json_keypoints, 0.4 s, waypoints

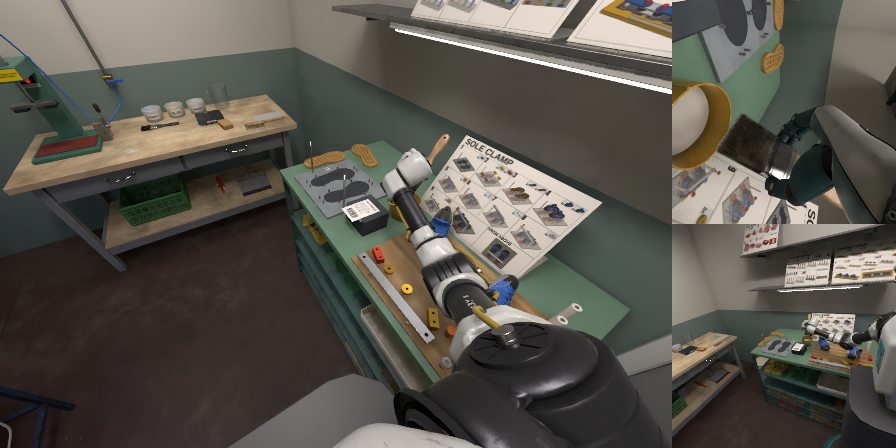R 553 -661 181, 0 -82 -58, 100 0 0, 45, tips 15 16 124, 24 76 125, 7 76 125, -10 43 56, -22 42 51. Base. Head -30 45. Camera 65 -47 670, 61 -35 -71, -50 -87 0
{"arm": {"points": [553.3, -563.0, 250.0, 520.9, -660.9, 180.6, 585.9, -660.9, 180.7], "thumb": [15.0, 16.2, 124.4], "index": [24.2, 75.9, 125.5], "middle": [6.7, 76.4, 125.2], "ring": [-10.1, 42.6, 56.0], "little": [-21.9, 41.8, 50.5]}, "base": [0.0, 0.0, 0.000], "head": [-0.524, 0.785]}

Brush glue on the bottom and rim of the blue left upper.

{"arm": {"points": [554.0, -556.7, 200.1, 528.9, -655.8, 132.5, 578.9, -656.3, 133.0], "thumb": [17.1, 47.5, 116.3], "index": [22.4, 59.9, 122.4], "middle": [6.0, 61.2, 120.9], "ring": [-10.6, 42.1, 56.6], "little": [-21.1, 41.0, 51.2]}, "base": [0.0, -0.1, 0.000], "head": [-0.522, 0.784]}
